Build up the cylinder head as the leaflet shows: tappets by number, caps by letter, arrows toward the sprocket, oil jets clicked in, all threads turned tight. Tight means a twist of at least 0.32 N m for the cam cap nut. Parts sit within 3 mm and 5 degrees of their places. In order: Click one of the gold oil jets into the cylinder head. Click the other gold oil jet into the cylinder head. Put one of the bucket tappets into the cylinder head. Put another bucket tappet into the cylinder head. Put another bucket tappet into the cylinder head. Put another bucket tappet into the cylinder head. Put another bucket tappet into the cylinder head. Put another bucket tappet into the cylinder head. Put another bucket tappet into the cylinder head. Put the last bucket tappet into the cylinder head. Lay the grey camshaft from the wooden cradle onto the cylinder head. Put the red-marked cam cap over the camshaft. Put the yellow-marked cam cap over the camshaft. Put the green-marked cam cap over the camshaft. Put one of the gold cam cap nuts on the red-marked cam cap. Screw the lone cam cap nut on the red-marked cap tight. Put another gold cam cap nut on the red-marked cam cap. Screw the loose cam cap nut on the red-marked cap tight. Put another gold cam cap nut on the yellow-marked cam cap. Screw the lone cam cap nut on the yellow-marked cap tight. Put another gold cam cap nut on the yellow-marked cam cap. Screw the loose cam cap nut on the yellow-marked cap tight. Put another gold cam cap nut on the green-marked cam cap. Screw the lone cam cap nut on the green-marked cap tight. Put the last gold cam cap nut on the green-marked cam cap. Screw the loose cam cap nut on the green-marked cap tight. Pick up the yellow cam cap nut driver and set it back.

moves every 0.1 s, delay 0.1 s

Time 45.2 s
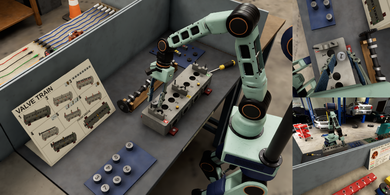C546 R508752490487598482420500559046e579633468

R498499498513500490500
R499499498511500492500
R499500499507500494500
R499500500504500496500
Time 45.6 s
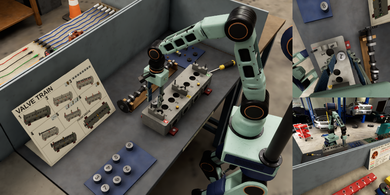C546 R507751489500600499420500560046e576633463

hold
R500500499501500500500
hold
R501500500
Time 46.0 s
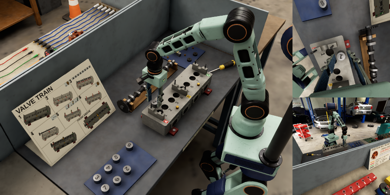C546 R507751489500600500420500560046e576633463

hold
hold
hold
R501501500
R502501501500499500478
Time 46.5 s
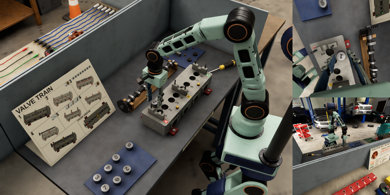C546 R508751489500600500420500560046e576633463

hold
hold
hold
hold
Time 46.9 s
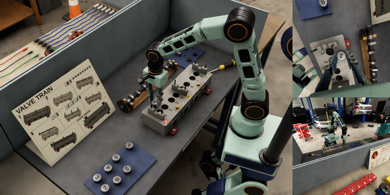C546 R508751490500600500419500559032e576633463

hold
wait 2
R502496496
R505492490
R510493482
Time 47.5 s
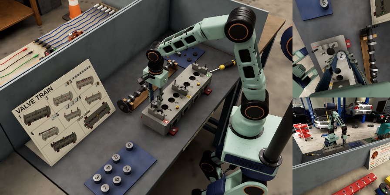C546 R509750488500600500419500559032e578632462

R513497477
R510499480
R507500487
R503500494499500499500
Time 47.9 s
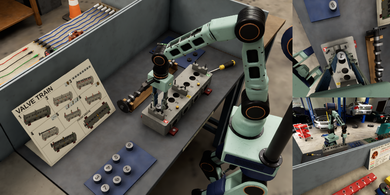C546 R514749479500600500419499559032e584630459

R501500498
hold
hold
hold
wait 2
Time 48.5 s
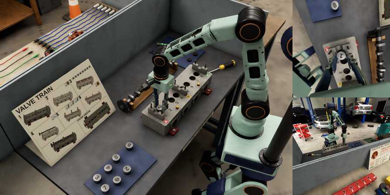C546 R514749479500600500419500559032e583630459

R500504500
R500509500
R500511500
R501510500
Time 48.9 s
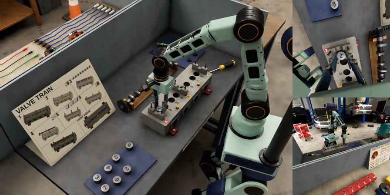C546 R514752479500600500419501559032e581631459

R500509500
R500508500
hold
hold
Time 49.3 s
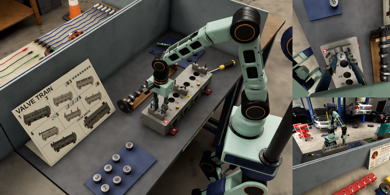C546 R514755479500600500419500559032e580632460

hold
R500500500500500500513
hold
hold
hold
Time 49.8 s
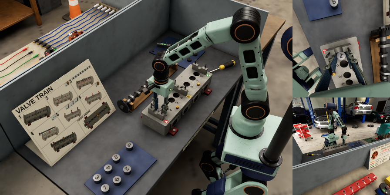C546 R514756479500600500419500559044e580632460

hold
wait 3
R500491500
R500481500
R500468500
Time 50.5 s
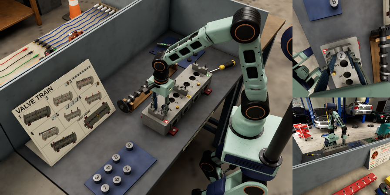C546 R514751479500600500419500559045e582631459

R498460498
R491461490
R483470480
R475490470
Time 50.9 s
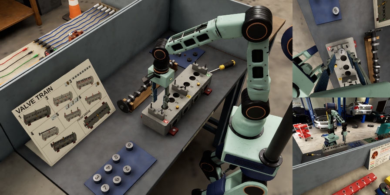C546 R512737476500600500419500559045e588629457

R469507463
R467516459
R468517460
R469517458
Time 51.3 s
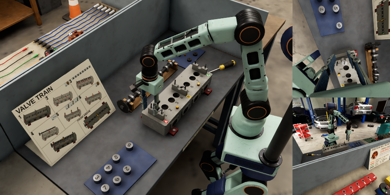C546 R499739459501600500419501559045e576633454

R471517457
R474517455500500501500
R477517455
R480519453
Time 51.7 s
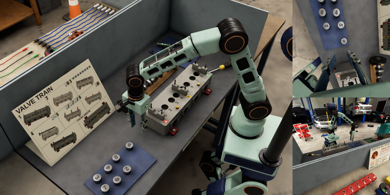C546 R487746440501600500419501559045e563639448

R483519453
R485518453
R487519454
R491524466e482516487
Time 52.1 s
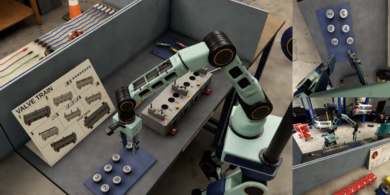C546 R480756416501600500419500559045e554647439

R495526481
R497521493
R499514498
R501507501500500500500
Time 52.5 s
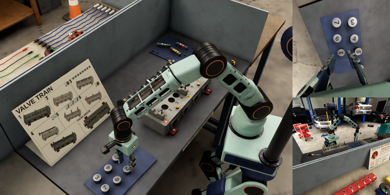C546 R478765411500600500419500559045e549651436

hold
hold
hold
hold
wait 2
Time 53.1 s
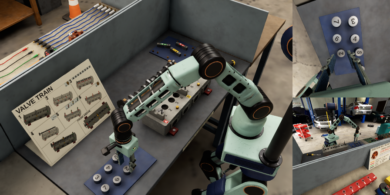C546 R478766411500600500419500559045e549651436

R500507499
R500513499
R500514499
R499511499
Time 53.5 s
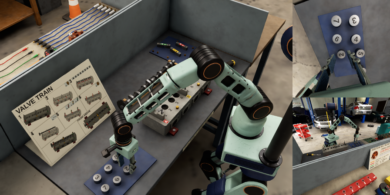C546 R478770411501600500419500559045e547653436

R500506500
hold
hold
R500500500500500500478
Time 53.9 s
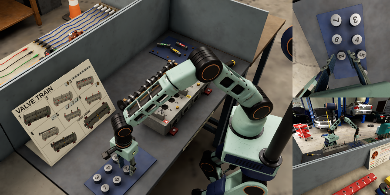C546 R478771411500600500419500559045e547653435

hold
hold
hold
hold
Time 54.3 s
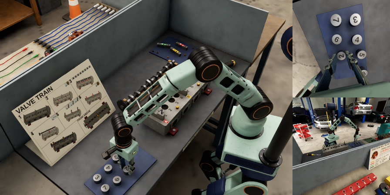C546 R478772411501600500419500559032e547654435

hold
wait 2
R500490500
R501478502
R505466508
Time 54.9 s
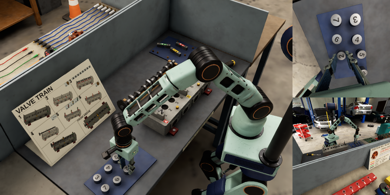C546 R478767411500600500419500559032e549651436

R509461517
R516464528
R521471536
R524476540
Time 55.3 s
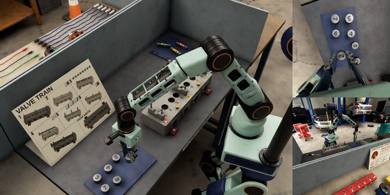C546 R483753420500600500419500559032e560642443

R525478542
R525479543
R525480542
R525480542
